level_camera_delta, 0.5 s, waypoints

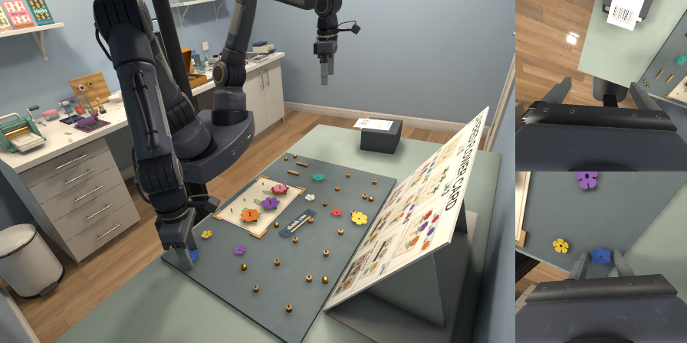R -222 499 469, 0 100 0, -1 0 -100, 47. L 211 294 1044, 0 100 0, -36 0 -93, 110. Base. Camera 522, -7 53 84, 99 13 0

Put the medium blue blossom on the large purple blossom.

R500497500500500500486 L500500500500500500500 B500500500
